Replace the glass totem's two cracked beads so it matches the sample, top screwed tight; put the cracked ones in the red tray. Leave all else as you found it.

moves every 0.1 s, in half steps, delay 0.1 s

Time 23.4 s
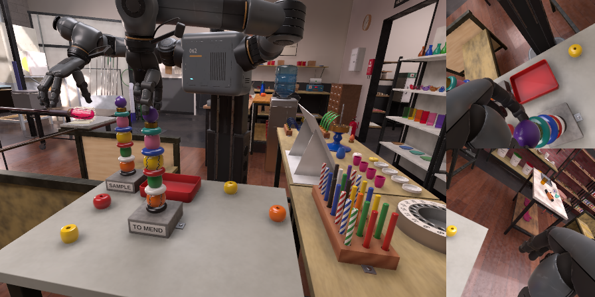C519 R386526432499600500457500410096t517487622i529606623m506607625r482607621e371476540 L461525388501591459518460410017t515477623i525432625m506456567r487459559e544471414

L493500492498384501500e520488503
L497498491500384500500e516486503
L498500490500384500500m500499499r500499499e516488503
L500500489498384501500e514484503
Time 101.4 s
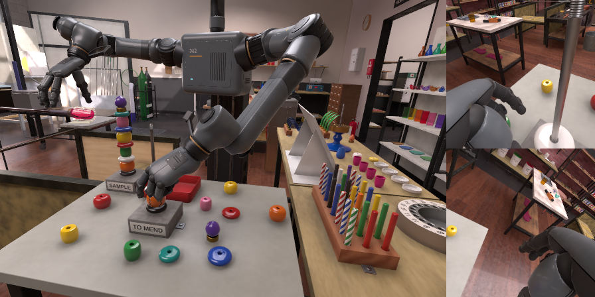C519 R386526432500600500457500410096t517487622i529606623m506607625r482607621e371476540 L467571377467587537568494573041t517493624i527414625m506457574r487460566e561479416

L482524537502506499500
L485520523
L493510511
hold
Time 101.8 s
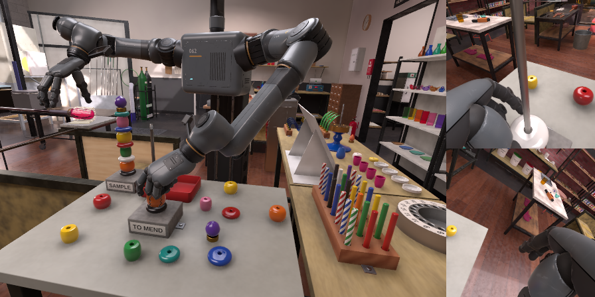C519 R386526432500600500457500410096t517487622i529606623m506607625r482607621e371476540 L464575386470587540572494569041t517493624i527414625m506456575r487460567e561481416

L500500500
hold
Lt500499500i500502500
Lt500497500i500504500
Li500505500
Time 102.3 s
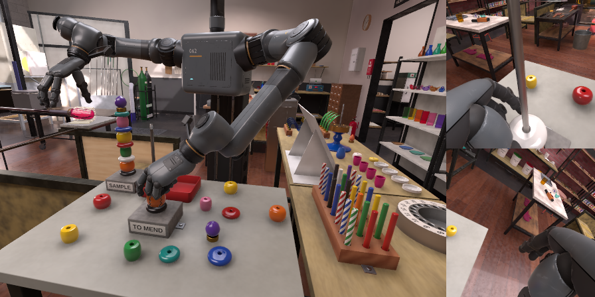C519 R386526432499600500457500410096t517487622i529606623m506607625r482607621e371476540 L464575386470587540572494569041t517493624i527415625m506456575r487460567e561482416

Lt500497500i500505500
Lt500497500i500505500
Li500501500
Lt500497500
Lt500501500i500501500
Lt500494500i499508499m500500499r500500499
Lt501487499i499516498m500500497r500500497
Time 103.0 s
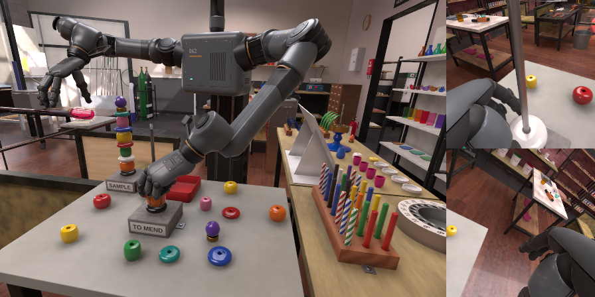C519 R386526432500600500457500410096t517487622i529606623m506607625r482607621e371476540 L463575386470587540572494569035t517489624i527419625m506456575r487460567e561482416

L500496500t501481498i498520496
L502484499m500500497r500500497
L503468501t502480497i498521496m500500497r500500497
L503446501t503480497m500500497r500500497
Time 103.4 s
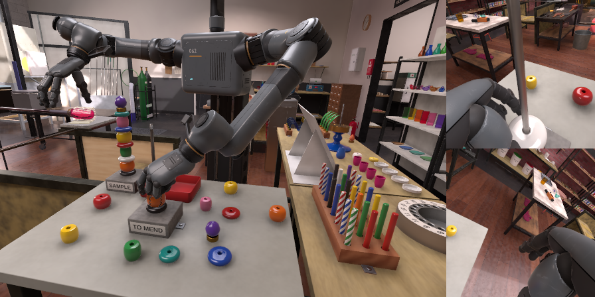C519 R386526432500600500457500410096t517487622i529606623m506607625r482607621e371476540 L463574386470587540572494569032t515487624i526422625m506456572r487460564e561481416

L502428499t504480497m500500497r500500497
L502418499m500500497r500500497
L502418499
L500418500m500500497r500499498
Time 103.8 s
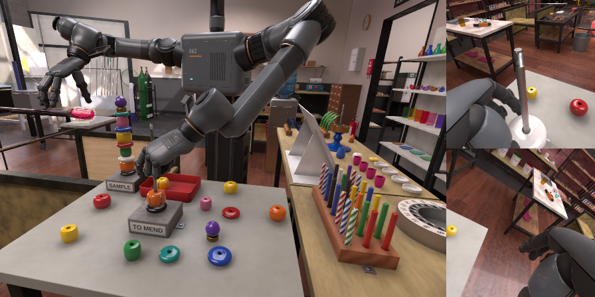C519 R386526432500600500457500410096t517487622i529606623m506607625r482607621e371476540 L463560386470587539572494569031t515487623i526422625m506456568r487460560e562469417

L500418500
L502418499
L502418499t504481497m500499498r500499499
L500418500500500500500
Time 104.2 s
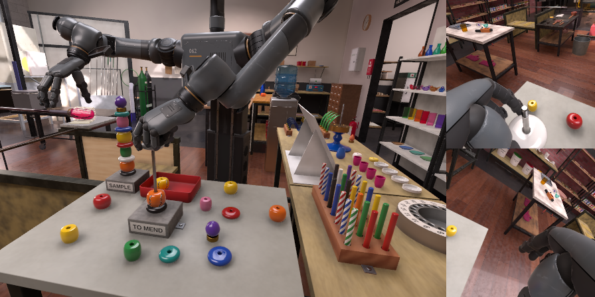C519 R386526432500600500457500410096t517487622i529606623m506607625r482607621e371476540 L464545386470587539572494569031t515487623i526422625m506456566r487459558e563455421

L503418501
L510422505
L521432511
L548470525
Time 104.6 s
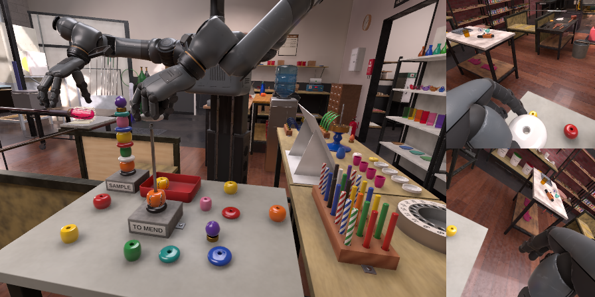C519 R386526432500600500457500410096t517487622i529606623m506607625r482607621e371476540 L465526386469587539572494569032t516487623i526422625m506455564r487458557e564443426

L573514537
L588540542
L591546543
L589548544
